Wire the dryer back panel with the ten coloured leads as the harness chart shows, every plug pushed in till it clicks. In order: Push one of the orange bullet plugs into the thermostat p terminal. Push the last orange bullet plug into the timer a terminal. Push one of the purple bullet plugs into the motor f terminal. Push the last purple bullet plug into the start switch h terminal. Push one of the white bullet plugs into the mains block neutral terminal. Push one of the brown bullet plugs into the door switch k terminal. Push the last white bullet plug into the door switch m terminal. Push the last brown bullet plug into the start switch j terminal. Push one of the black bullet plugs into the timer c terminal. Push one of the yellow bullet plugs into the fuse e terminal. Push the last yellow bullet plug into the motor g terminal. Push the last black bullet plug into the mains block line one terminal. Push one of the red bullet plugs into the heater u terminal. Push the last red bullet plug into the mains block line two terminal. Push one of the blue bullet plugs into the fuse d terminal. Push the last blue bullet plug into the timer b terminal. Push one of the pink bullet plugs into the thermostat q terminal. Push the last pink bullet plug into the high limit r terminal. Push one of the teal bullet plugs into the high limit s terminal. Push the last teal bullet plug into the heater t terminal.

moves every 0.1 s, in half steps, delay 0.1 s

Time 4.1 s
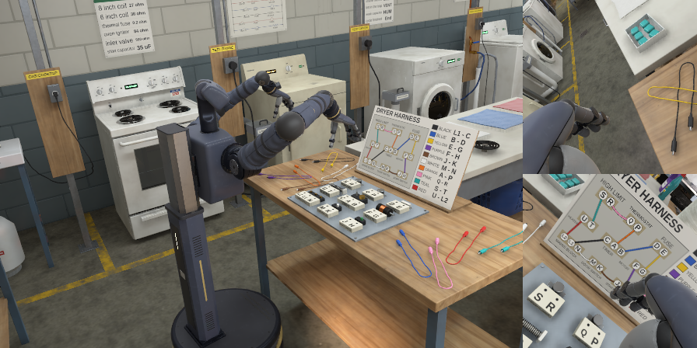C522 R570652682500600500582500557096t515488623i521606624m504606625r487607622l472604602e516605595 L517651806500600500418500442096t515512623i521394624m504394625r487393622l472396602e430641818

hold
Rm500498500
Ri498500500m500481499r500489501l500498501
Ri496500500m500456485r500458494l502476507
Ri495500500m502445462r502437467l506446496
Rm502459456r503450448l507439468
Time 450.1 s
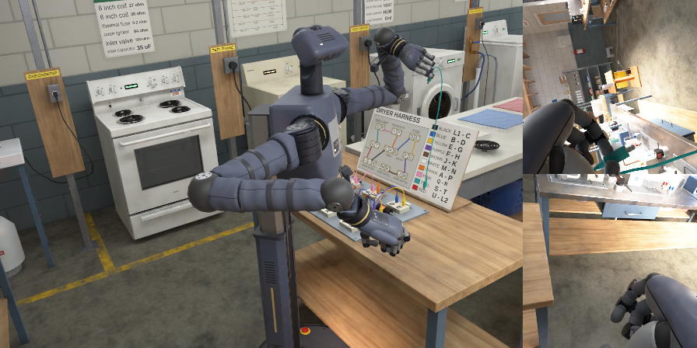C522 R562648476506594534599500483013t517527607i517567608m507543574r490540566l479540559e461610488 L635580625583554486516500599000t519464605i519444607m506455563r490457556l478458551e621611704

L482502523
hold
L502502499t502482489i504518487
Lt502486492i503514490m500499499r500500499l500500499
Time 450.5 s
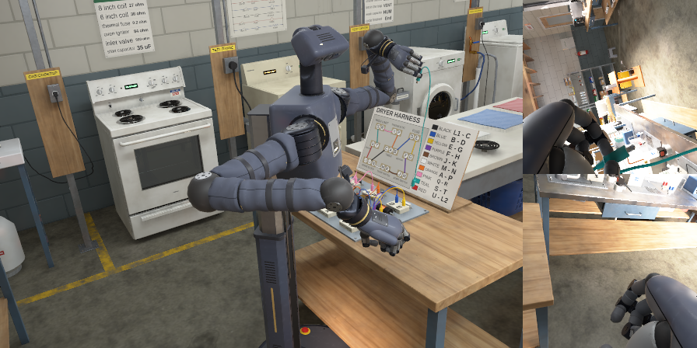C522 R562648476506594534599500483013t517527607i517567608m507543574r490540566l479540559e461610488 L631581630584552486517500599000t519464606i519444608m506455563r490457556l478458551e619612707

Lt501491495i502510493m500499498r500499498
Lt501492496i502509494m500500499r500500499 B500500502
B500500510
Li502509495l500500501 B500500521
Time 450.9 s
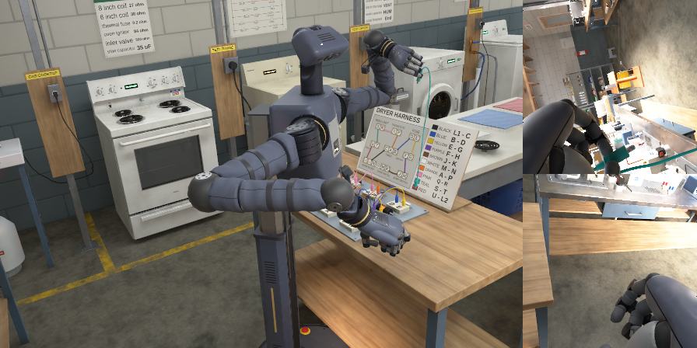C522 R563648476506594534599500484013t517527607i517567608m507543574r490540566l479540559e462610487 L631581630584553486517500599001t519465606i519444607m506454562r490456555l478458550e618612708

L501500502 B500500533
R502500503 B500500542
R502498503 B500500551
L498500504 B500500559
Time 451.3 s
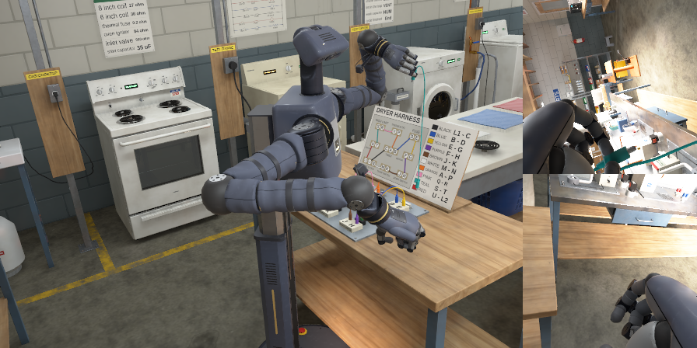C522 R574649480503594535600500493013t517527607i517567608m507543574r490540566l479540559e472610483 L628581639585553494508500600001t519465606i520444608m506455562r490457555l478458551e609612715

B500500566
R501500502 B500500571
B500500575
B500500578
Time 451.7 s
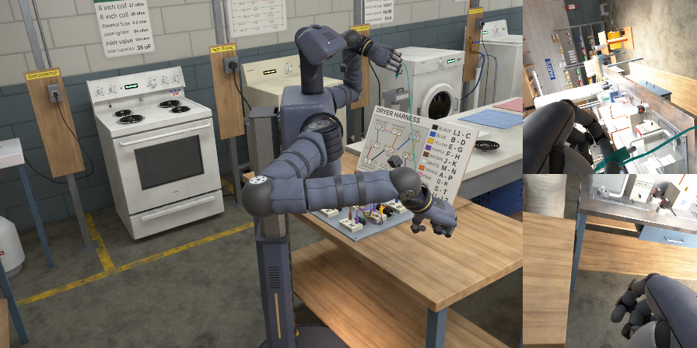C522 R601648495495594534599500515013t517527607i517567608m507543574r490540566l479540559e504610474 L617581662584553513485500599001t519465606i520444608m506455562r490457555l478458551e577612733

R500500500 B500500578
B500500577
B500500575
B500500571
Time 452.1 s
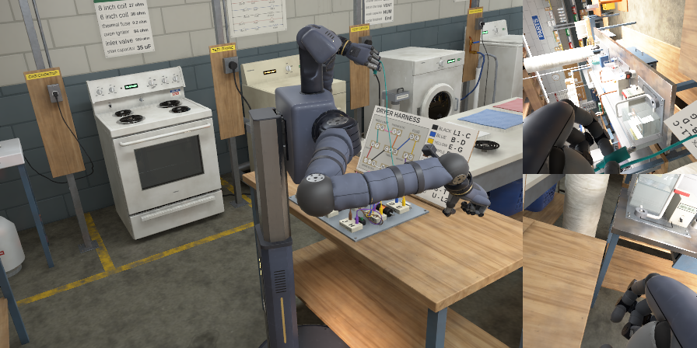C522 R624648516487594532592500538013t517527607i517567608m507543574r490540566l479540559e535609473 L601581683579553532462500593001t519465606i520444608m506455562r490457555l478458551e546612742

B500500565
B500500559
B500500551
R499500498 B500500541
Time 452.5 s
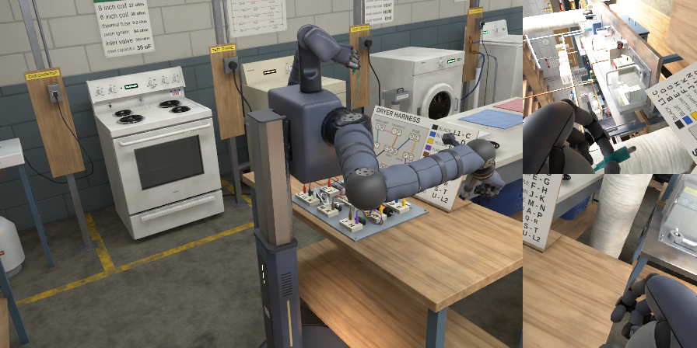C522 R639648537481594529583500555013t517527607i517567608m507543574r490540566l479540559e559609477 L584581697571553547445500584001t519465606i520444608m506455562r490457555l478458551e520612744

B500500531
L502498499 B500500521
R500500497 B500500510
R499500496 L503500498
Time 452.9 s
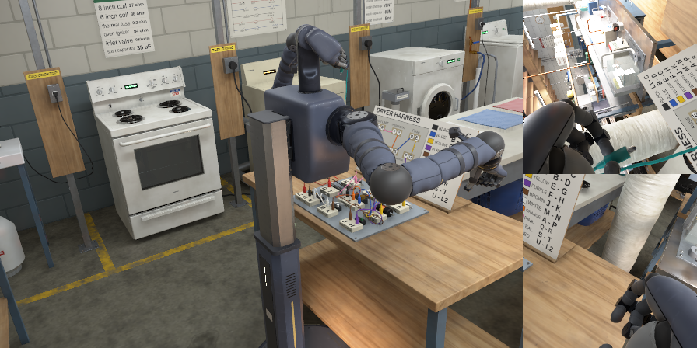C522 R644648547479594527578500562013t517527607i517567608m507543574r490540566l479540559e568610480 L576581702567553553438500579001t519465606i520444608m506455562r490457555l478458551e510612744

hold
hold
hold
hold
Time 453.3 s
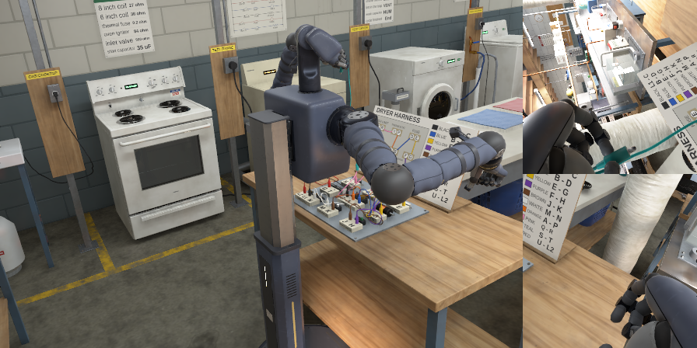C522 R644648547479594527578500562013t517527607i517567608m507543574r490540566l479540559e567610480 L576581701567553553438500579001t519465606i520444608m506455562r490457555l478458551e511612744

hold
hold
hold
hold
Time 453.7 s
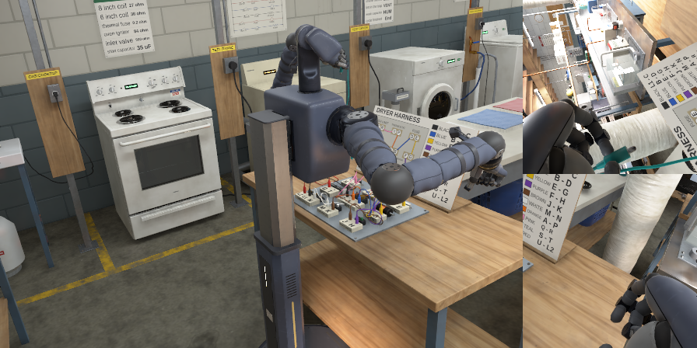C522 R644648547479594527578500562013t517527607i517567608m507543574r490540566l479540559e567610480 L576581701567553553438500579001t519465606i520444608m506455562r490457555l478458551e511612744

hold
hold
L491500521500506500500
L481500548500514497500
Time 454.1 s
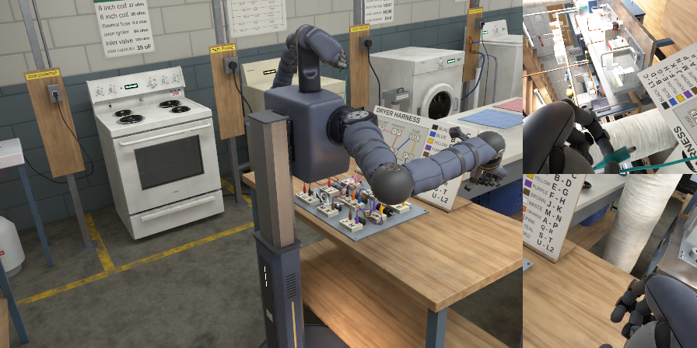C522 R644648547479594527578500562013t517527607i517567608m507543574r490540566l479540559e567610480 L576581701567553553438500579001t519465606i520444608m506455562r490457555l478458551e511612744

L469500577500522497500e485574486
L461500600500526497500t501490496i501511493m500500501r500500501e503576483
L460502608500528497500t501488494i502513491e481558484
L461504607500530497500t501486493i501515490e453530487
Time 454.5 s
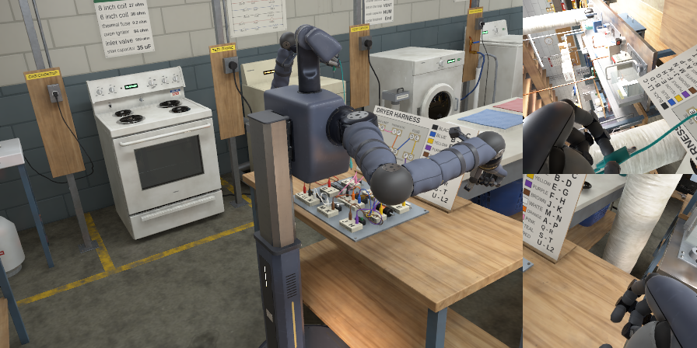C522 R644648547479594527578500562013t517527607i517567608m507543574r490540566l479540559e567610480 L569581719577551539454501589001t519465606i522444608m506455562r490457556l478458551e506629740

L457504605500530497500t502483491i500516488e439508490
L456508603500528497500t503481490i503517487e435490492
L459516604500528497500t503480488i504519485e437478494
L462526604500526497500e445472495
